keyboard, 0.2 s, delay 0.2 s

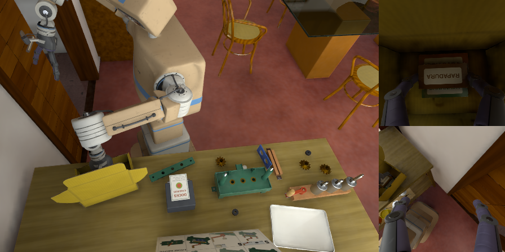R -564 686 736, -29 88 -38, -80 0 61, 126, tips 0 -74 146, 0 74 147. L -312 1012 378, 15 91 -38, -93 0 -36, 92, tips 0 57 146, 0 -52 147. Base. Camera 1047, 4 82 56, 100 -5 0

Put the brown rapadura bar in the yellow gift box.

L> z8 thumb 0 14 -1 index 0 -18 0
